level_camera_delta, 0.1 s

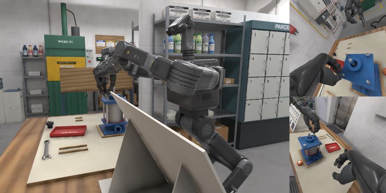R -240 111 1219, 26 94 -22, -63 -1 -78, 19, tips 15 30 124, 24 64 126, 6 63 125, -10 41 66, -21 39 59. L -173 135 927, -7 100 6, 87 9 -48, 3, tips 15 -37 124, 24 -55 126, 6 -56 125, -10 -42 56, -22 -41 51. Base. Camera 343, 0 16 99, 100 -1 0

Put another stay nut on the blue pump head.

R500500500500500500499t500499500i500500500m500500500l499500499 L501514499500500500497t502484494i498509496m500508496r500500501l500500500 B500500500
